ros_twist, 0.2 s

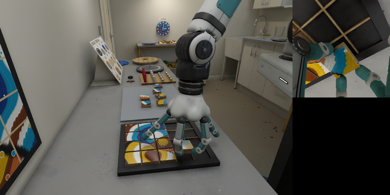R 449 330 52, 3 12 -99, -33 94 11, 47, tips 0 -32 146, 106 -35 135, 18 25 146, -18 25 147, -106 -34 135. Camera 451 714 364, 23 -88 -41, -97 -24 -4

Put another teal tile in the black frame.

twist: {linear: {x: -0.001, y: 0.005, z: -0.017}, angular: {x: 0.00, y: 0.00, z: 0.00}}
gripper: {position: 0.044}
thumb: {thumb_x: 0.000, thumb_y: 0.000, thumb_z: 0.000}
index: {index_x: 0.000, index_y: 0.000, index_z: 0.000}
middle: {middle_x: 0.000, middle_y: 0.000, middle_z: 0.000}
ring: {ring_x: 0.000, ring_y: 0.000, ring_z: 0.000}
little: {little_x: 0.000, little_y: 0.000, little_z: 0.000}
